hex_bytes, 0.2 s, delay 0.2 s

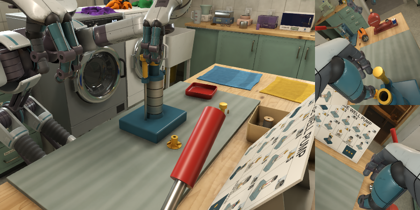R -200 156 483, 0 100 0, 82 0 -57, 48, tips 22 23 153, 34 93 155, 9 92 154. L -3 198 742, -1 100 0, 29 0 96, 28, tips 21 -34 153, 34 -82 154, 9 -81 154. Camera 1374, 1 44 90, 100 -1 0

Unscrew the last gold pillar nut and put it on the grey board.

7F07F780080080080398580080080080080080080080080081E7F0800800800803C3E800800800800800800800800800
